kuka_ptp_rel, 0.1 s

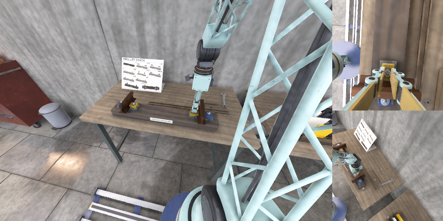R joints 20 13 129 0 38 104, 514 -180 132, 0 0 -100, 83 -56 0, 18. Torso joints 10. Base. Head -20 42. Camera 59 182 597, 70 -25 -66, -34 -94 0

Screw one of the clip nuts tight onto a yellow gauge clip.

PTP_REL {A1 0.03, A2 0.01, A3 0.00, A4 0.07, A5 0.00, A6 9.01}
GRIP(8.2)
